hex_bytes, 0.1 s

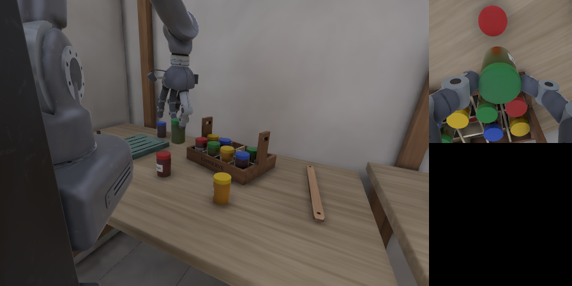R -116 170 710, -4 100 5, -54 -7 84, 43, tips 0 -35 175, 30 94 176, 0 31 177, -30 106 172. Base. Camera 364, 2 33 94, 100 -5 0

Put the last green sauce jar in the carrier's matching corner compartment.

6D68257DC800800800D05800800800800800800800800800800800800800800800
